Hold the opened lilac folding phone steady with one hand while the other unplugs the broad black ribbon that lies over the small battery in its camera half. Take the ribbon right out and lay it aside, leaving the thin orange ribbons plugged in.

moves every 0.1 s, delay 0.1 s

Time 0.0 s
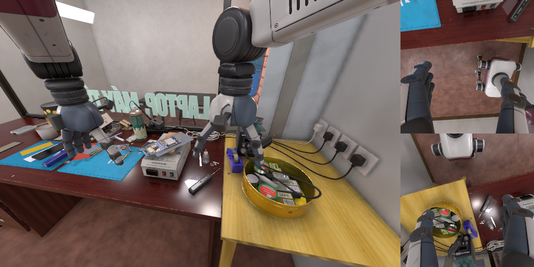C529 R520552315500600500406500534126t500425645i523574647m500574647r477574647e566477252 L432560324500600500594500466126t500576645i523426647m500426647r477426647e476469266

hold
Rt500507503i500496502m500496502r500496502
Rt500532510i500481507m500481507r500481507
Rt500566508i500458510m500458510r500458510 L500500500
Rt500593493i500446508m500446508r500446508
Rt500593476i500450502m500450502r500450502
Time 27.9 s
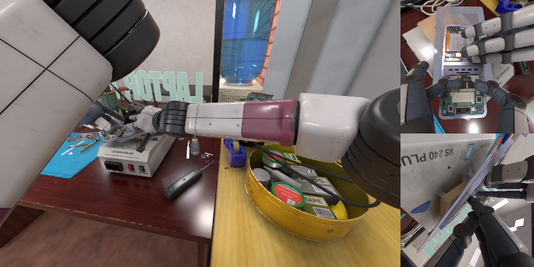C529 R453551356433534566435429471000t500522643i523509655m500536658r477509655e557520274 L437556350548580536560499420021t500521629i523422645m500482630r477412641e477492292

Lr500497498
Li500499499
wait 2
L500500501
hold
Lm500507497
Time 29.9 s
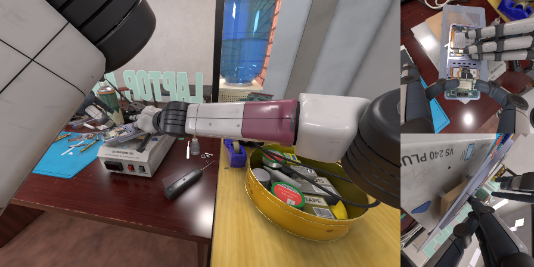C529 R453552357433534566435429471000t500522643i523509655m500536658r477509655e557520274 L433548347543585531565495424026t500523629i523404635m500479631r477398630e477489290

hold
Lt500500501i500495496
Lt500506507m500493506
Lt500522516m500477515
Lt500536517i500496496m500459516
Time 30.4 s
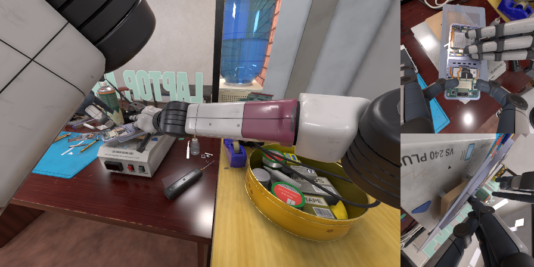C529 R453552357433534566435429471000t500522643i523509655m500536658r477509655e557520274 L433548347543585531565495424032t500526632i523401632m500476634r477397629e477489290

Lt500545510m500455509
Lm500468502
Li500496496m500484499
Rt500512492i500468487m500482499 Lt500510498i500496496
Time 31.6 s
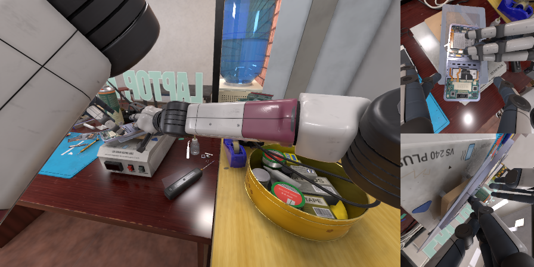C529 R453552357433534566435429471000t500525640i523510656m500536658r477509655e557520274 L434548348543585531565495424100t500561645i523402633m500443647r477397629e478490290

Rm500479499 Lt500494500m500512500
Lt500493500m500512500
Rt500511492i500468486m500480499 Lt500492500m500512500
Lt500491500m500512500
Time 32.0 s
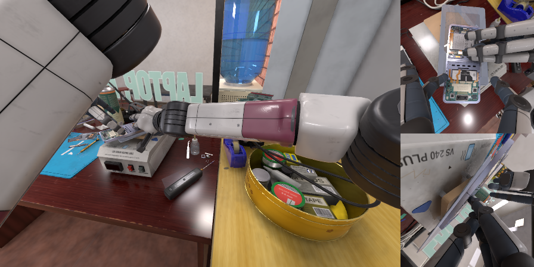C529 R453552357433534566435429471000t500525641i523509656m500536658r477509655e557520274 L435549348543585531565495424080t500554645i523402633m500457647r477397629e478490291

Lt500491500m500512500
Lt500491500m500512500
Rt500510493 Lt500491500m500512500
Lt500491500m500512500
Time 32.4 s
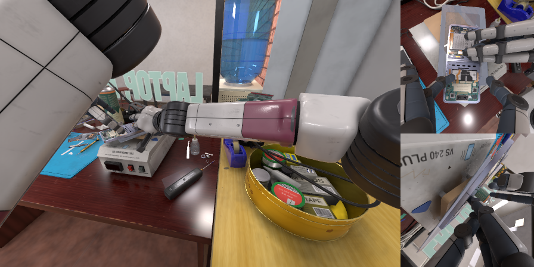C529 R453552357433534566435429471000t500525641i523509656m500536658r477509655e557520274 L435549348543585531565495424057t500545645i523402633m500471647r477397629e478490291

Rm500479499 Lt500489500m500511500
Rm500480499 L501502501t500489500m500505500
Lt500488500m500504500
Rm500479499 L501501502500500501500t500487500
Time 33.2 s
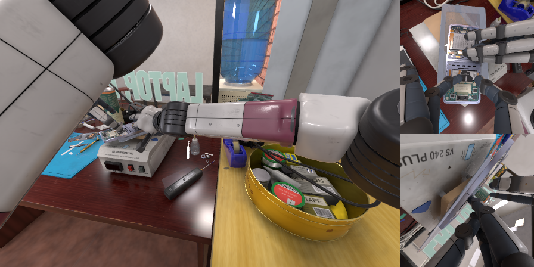C529 R453552357433534566435429471000t500525641i523509655m500537658r477509655e557520274 L435549348542585531565496424021t500523645i523402633m500485646r477399630e479490290

Rm500480499 L501503501t500492498i500497497m500508497r500499499
Rm500479499 L501505501t500488497i500499500m500512495r500501500
Rm500480499 L500505502t500501502i500495495m500493503r500495496
Rm500479499 L500504502t500502502i500496497m500489504r500496497
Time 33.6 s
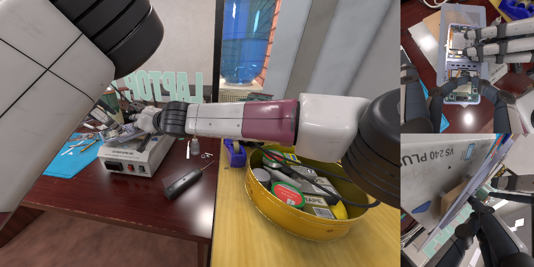C529 R453552357433534566435429471000t500525641i523509655m500537658r477509655e557520274 L435550348542585531565496424000t500515642i523403634m500497641r477404635e479491290

Rm500480499 Li500495495m500486505r500496497
Rm500479499 Lr500496496
Rm500480499
Rm500479499 Li500499499r500497497
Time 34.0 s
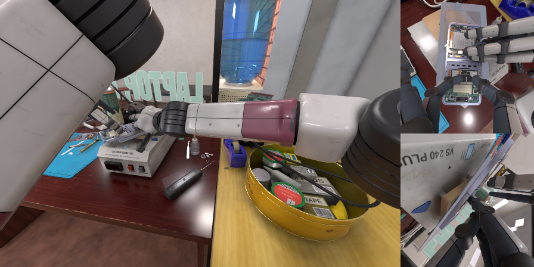C529 R453552357433534566435429471000t500525641i523509655m500537658r477509655e557520274 L435550348542585531565496424017t500518644i523398630m500484646r477400632e479491291

Rm500480499 Lr500497498
Rm500479499
Rm500480499 Lr500497497
Rm500479499 L499504501
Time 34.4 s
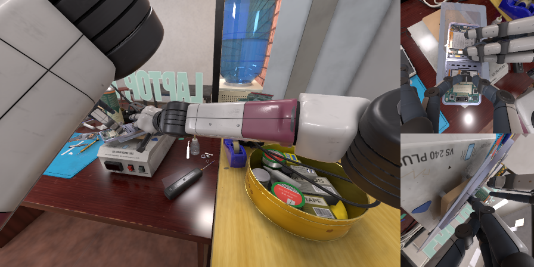C529 R453552357433534566435429471000t500525641i523509655m500537658r477509655e557520274 L435550348542585531565496424017t500518644i523398629m500483646r477399631e479491291

Rm500480499 L498507501501500500500
Rm500479499 L498507502
Rm500480499 L499505502
Rm500479499 L500504501
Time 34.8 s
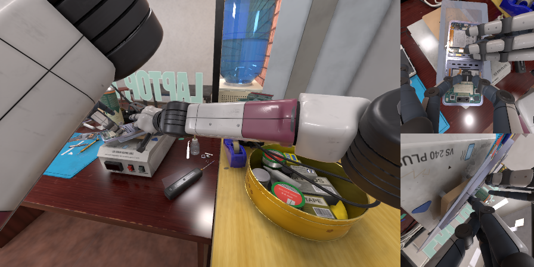C529 R453552357433534566435429471000t500525641i523509655m500537658r477509655e557520274 L434552348542585532565497424017t500518644i523398629m500484646r477398629e478491291

Rm500480499
Rm500479499
Rm500480499 Lm500498501
Rm500479499 Lt500501501
Rm500480499
Rm500479499
Rm500480499 Lt500496501m500503501
Rm500479499
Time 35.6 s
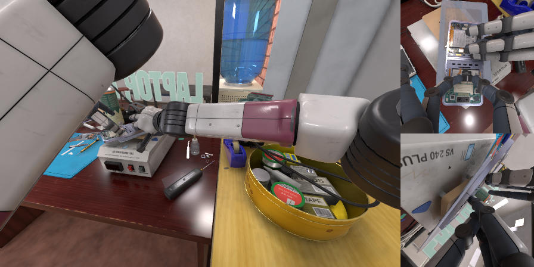C529 R453552357433534566435429471000t500525641i523509655m500537658r477509655e557520274 L434552348542585533565497424016t500518645i523398629m500484646r477397629e478491291

Rm500480499 Lt500495500m500504500
Ri500468487m500479499 Lt500494499m500506499
Rm500480499 Lt500495498i500501501m500506498r500501501
Rm500479499 Lt500492497i500502502m500510496r500505504
Rm500480499 Lt500490496i500505504m500514494r500506505
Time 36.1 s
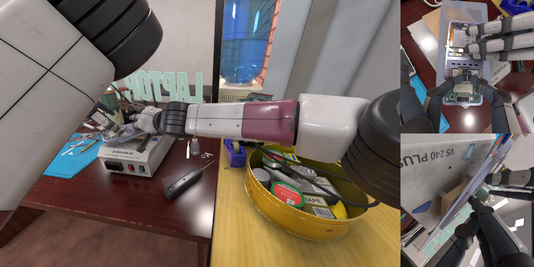C529 R453552357433534566435429471000t500525641i523510656m500537658r477509655e557520274 L434552348542585532565497424010t500514645i523398629m500487647r477398629e478491291

Rm500479499 Li500506505r500506505
Rm500480499 Li500506505r500506505
Rm500479499 Li500506505r500506505
Rm500480499 Li500507505r500507505
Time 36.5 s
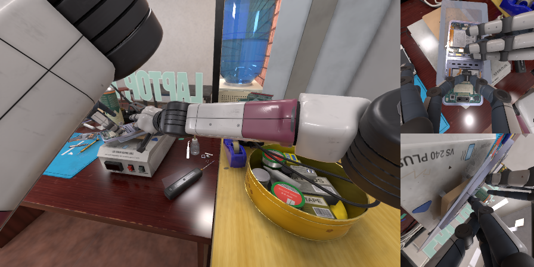C529 R453552357433534566435429471000t500525641i523510656m500537658r477509655e557520274 L434552348542585533565497424009t500514645i523404634m500487646r477405635e478491291

Rm500479499 Li500507504r500507504
Rm500480499 Li500507504r500507504
Rm500479499 Lt500490496i500507504m500515494r500506504
Rm500480499 Lt500484493i500506503m500523489r500507504
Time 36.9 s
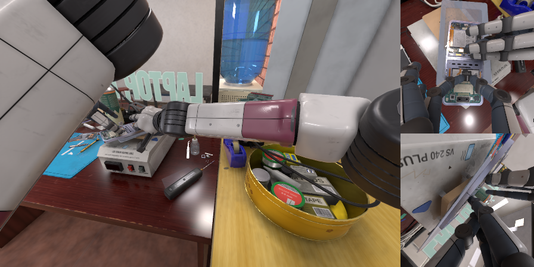C529 R453552357433534566435429471000t500525641i523509656m500537658r477509655e557520274 L434552348542584533565497424009t500514645i523412639m500487646r477413640e478491291

Rm500479499 L500503502t500482491i500506503m500527486
Ri500468486m500480499 L500502502i500505503r500502501
Rm500479499 L500501501r500502501
Rm500480499 Li500504502r500502501
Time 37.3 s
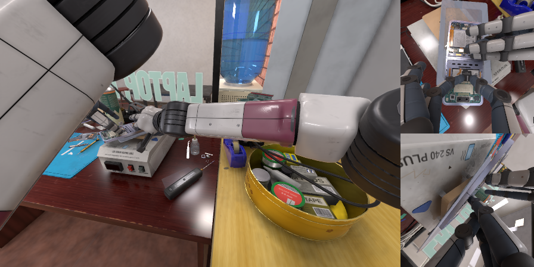C529 R453552357433534566435429471000t500525641i523509656m500537658r477509655e557520274 L434552348542585532565497424009t500514645i523418643m500487646r477418644e478491291

Rm500479499 Lt500486494i500504502m500520491
Rm500480499 Lt500492497i500504502m500513495r500502501
Rm500479499 Li500502501
Rm500480499
Rm500479499 L500500501m500512495r500501500
Ri500469486m500480499
Ri500470486m500479499 Lt500491496m500513494
Rm500480499 Lt500490495i500499500m500516493r500501500
Rm500479499 Lt500488495m500518492
Rm500480499 Lt500486494m500520490
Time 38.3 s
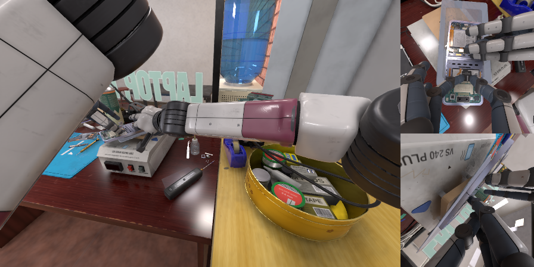C529 R453551356433534566435429471000t500525641i523509655m500537658r477509655e557519274 L434552348542585532565497424009t500514645i523422645m500487647r477423645e478491291

Ri499469486m500479499 Lt500484493m500523489
Rm500480499 Lt500483492m500525487
Ri499468486m500479499 L500499501
Rm500480499
Rm500479499
Rm500480499
Rm500479499 L499499501
Ri499467486m500480499
Rm500479499
Rm500480499 L500498501500499500500
Rm500479499
Rm500480499
Rm500479499 L499498500
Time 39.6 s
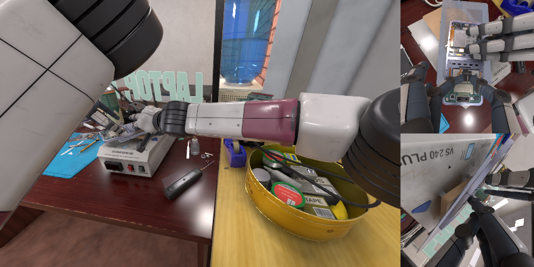C529 R453551356433534566435429471000t500525641i523509655m500537658r477509655e557519274 L434552348542585533565497424009t500514645i523422645m500487647r477423645e478491291

Rm500480499
Rm500479499 Lt500488495m500514493
Rm500480499 Lt500490496m500512495
Ri499468486m500479499 Lt500503501i500476484m500495503r500475484
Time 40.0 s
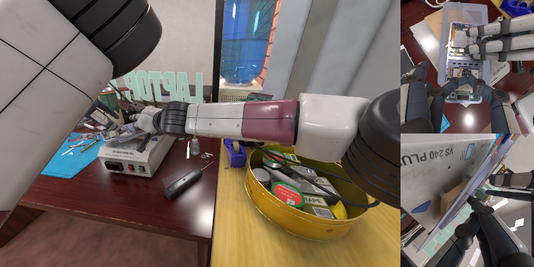C529 R453552357433534566435429471000t500525641i523509655m500537658r477509655e557520274 L434551348542585533565497424000t500508643i523422645m500496643r477423645e478490291

Rm500480499 Lt500498499i500479487m500503499r500478487
Rm500479499 Lt500503502i500480486m500495503
R502508502m500480499 Lt500508501i500491493m500490502r500491493
Rm500479499 L501501502t500509501m500489502
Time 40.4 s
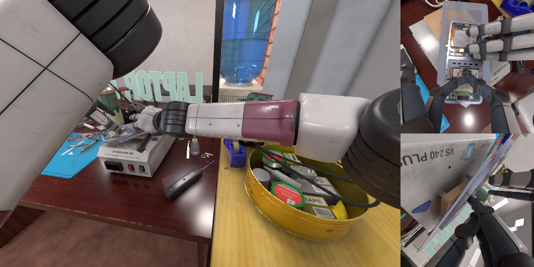C529 R453552357433534566435429471000t500525641i523509655m500537658r477509655e557520274 L434551348542585533565497424000t500510644i523402633m500494644r477402633e478491291

Rm500480499 L501501503
Rm500479499
Rm500480499
Rm500479499
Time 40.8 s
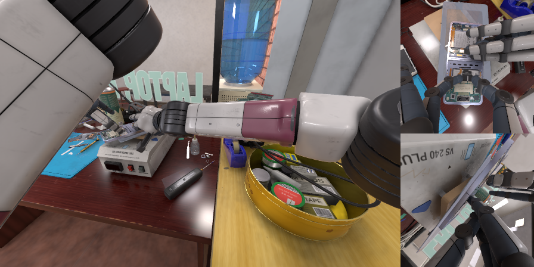C529 R453551357433534566435429471000t500525641i523509655m500537658r477509655e557519274 L434551348542585533565497424017t500518645i523397629m500483646r477398629e478491291

Ri499468487m500480499
Rm500479499
R502509501m500480499
R502511501i499469487m500479499
R502512502i499470487m500480499
Rm500479499
Rm500480499
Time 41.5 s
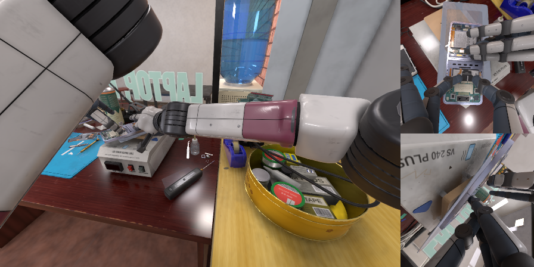C529 R454552357433534566436429471000t500525641i523510656m500537658r477509655e557520274 L434551348542585533565497424018t500519645i523397629m500483646r477398629e478491291

Rm500479499
Ri499467486m500480499
Rm500479499 L500502501
R500512501i499466485m500480499 L500504501500501500500
R500513501m500479499 L501506502
Rm500480499 L501506502
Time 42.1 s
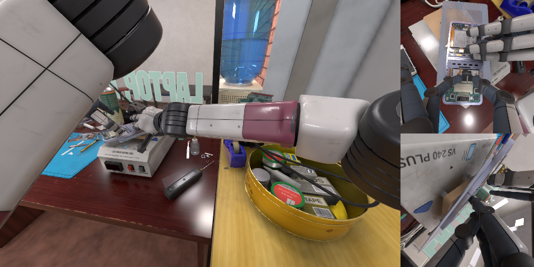C529 R454552357433534566436429471000t500525641i523511656m500537658r477509655e557520274 L434552348542585533565497424018t500519645i523397629m500483646r477398629e478491291

Ri499465485m500479499 L500505502
R500513502i499464484m500480499 Lm500499501
R500514502m500479499
Ri499463484m500480499
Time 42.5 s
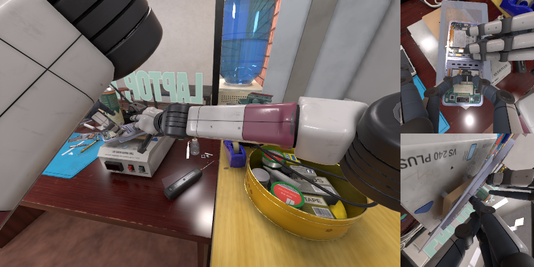C529 R454552357433533566436429471000t500525641i523512656m500537658r477509655e557521275 L434552349542584533565497424017t500518645i523397629m500484646r477398629e478491291

Rm500479499 Lt500500501
Ri499461483m500480499
Rm500479499 Lt500496501m500504501
Ri499460482m500480499 L500505502t500495500
Rm500479499 Lt500494500m500505500
Rm500480499 Lt500493499m500506499
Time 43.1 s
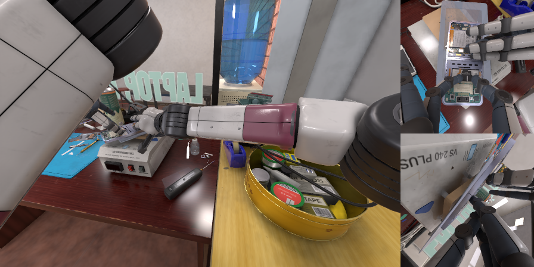C529 R454552357433533566436429471000t500525641i523512656m500537658r477509655e558521275 L434552349542584533565497424015t500517646i523397629m500484647r477398629e478491291

Ri499459481m500479499 Lt500494499m500506499
Rm500480499 Lt500494500
Ri499458480m500479499 Lt500494500m500501500
Rm500480499 Lt500497499m500504499
Ri499457480m500479499 Lt500495497i500502502m500510496r500502502
Rm500480499 Lt500492496i500506505m500515494r500506505
Ri499456479m500479499 L500505503t500491496i500506505m500515494
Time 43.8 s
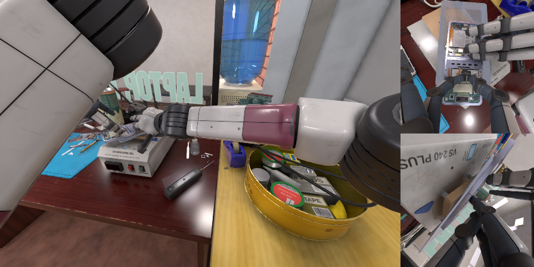C529 R454552357433533566436429471000t500525641i523512656m500537658r477509655e558521275 L434552348542584533565497424009t500512646i523398629m500486647r477398629e478491291

Rm500480499 Li500507505r500507505
Rm500479499 Li500506505r500506505
Rm500480499 Li500507505r500507505
Rm500479499 Li500507504r500507504
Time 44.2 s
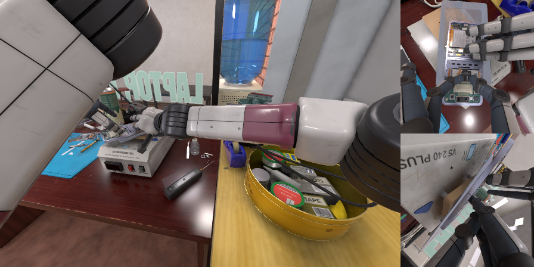C529 R454552357433533566436429471000t500525641i523511656m500537658r477509655e558521275 L434552348542584533565497424009t500513645i523405636m500486647r477405635e478491291

Rm500480499 Lt500488494i500505503m500519491r500505503
Rm500479499 Lt500480489i500504503m500530483r500505503
Rm500480499 Lt500475486i500507504m500538477r500507504
Rm500479499 Li500506503m500538476
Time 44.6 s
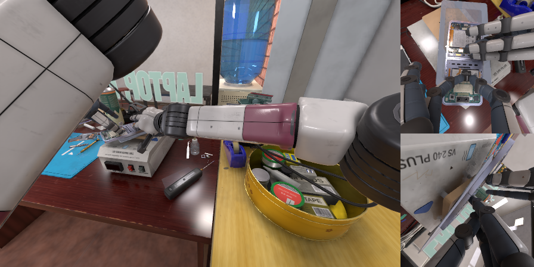C529 R454552357433533566436429471000t500525641i523511656m500537658r477509655e558521275 L434552348542584533565497424009t500513645i523411640m500486647r477412640e478491291

Rm500480499 Lt500474485i500502501
Rm500479499 Li500502501r500504502
Rm500480499 Li500504502r500504502
Rm500479499 Li500503501
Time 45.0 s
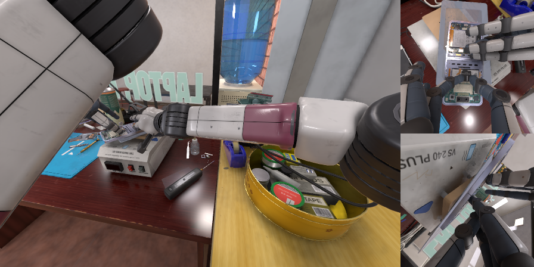C529 R454552357433533566436429471000t500525641i523511656m500537658r477509655e558521275 L434552348542584533565497424009t500513645i523417643m500486647r477419644e478491291

Rm500480499 L500504502
Rm500479499 L499503502i500502501
Rm500480499 L499502502
Rm500479499
Rm500480499
Rm500479499
Rm500480499
Rm500479499
Rm500480499 L499501502
Rm500479499 L499500501
Rm500480499 L499499501
Rm500479499
